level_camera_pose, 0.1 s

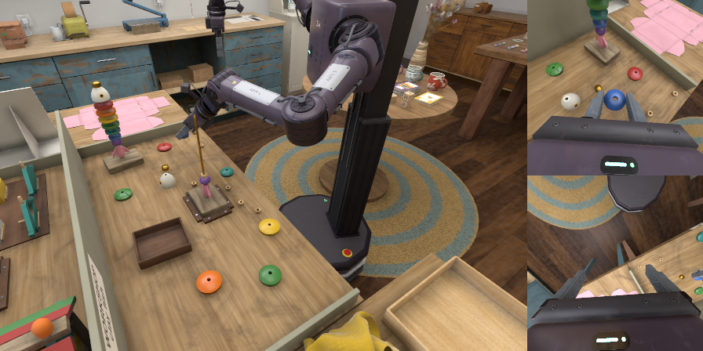R -173 317 1226, -1 100 0, 12 1 -99, 110. L -273 495 874, -69 71 16, 23 0 97, 39. Camera 626, 0 61 79, 100 0 0
R457579556499600500512501401110 L432624468431571516523500597039

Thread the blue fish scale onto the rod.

R457579556499600501512501401110 L435614461431571516523500597035
